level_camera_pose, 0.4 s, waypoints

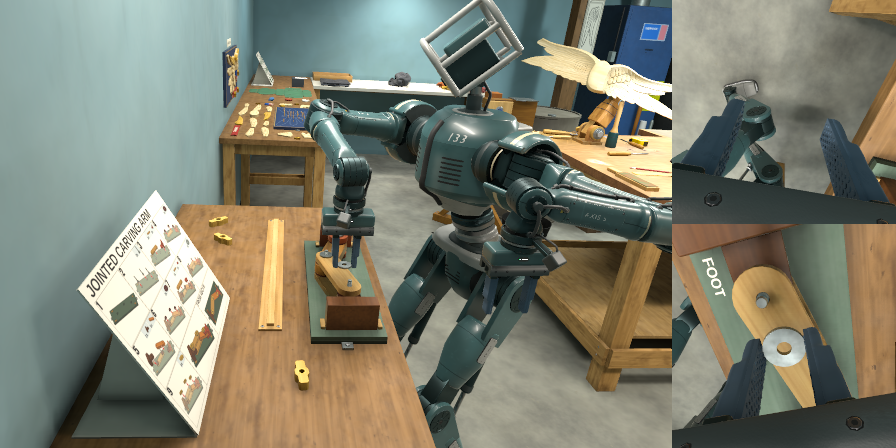R 51 506 1021, 0 100 1, -100 0 -9, 30. L 343 474 811, 0 100 0, -99 0 -14, 60. Base. Camera 631, 2 38 93, 100 -6 0
R513627505500600501400500491030 L586619453500600500401500486060 B500500500

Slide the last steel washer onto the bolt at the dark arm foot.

R514628503500600500400500491001
